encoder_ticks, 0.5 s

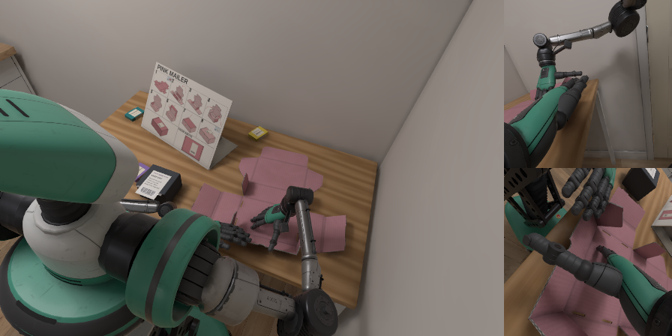R joints 14 56 -22 102 70 -84 -66, 382 -326 26, 0 -37 -93, 4 93 -37, 96, tips 123 19 41, 27 143 97, -2 158 96, -17 145 97, -40 123 85. L joints 25 26 -73 104 81 -25 -29, 231 -174 33, -26 -58 -77, -34 80 -49, 29, tips 55 -104 75, 27 -143 97, 4 -153 102, -17 -145 97, -38 -123 85. Torso joints 357. Base. Camera -160 -376 937, 64 20 -74, 37 -93 6
2211,2685,1793,3214,2842,1097,1299,96,123,19,41,27,143,97,-2,158,96,-17,145,97,-40,123,85,2338,2347,1219,3229,2974,1764,1713,29,55,-104,75,27,-143,97,4,-153,102,-17,-145,97,-38,-123,85,357,0,0,2048

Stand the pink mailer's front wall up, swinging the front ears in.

2231,2673,1760,3207,2798,1076,1318,96,124,19,41,27,143,97,0,145,111,-17,144,98,-40,122,86,2363,2316,1276,3128,3145,1715,1558,29,55,-104,74,27,-143,97,4,-153,102,-17,-145,98,-43,-121,86,356,0,0,2048
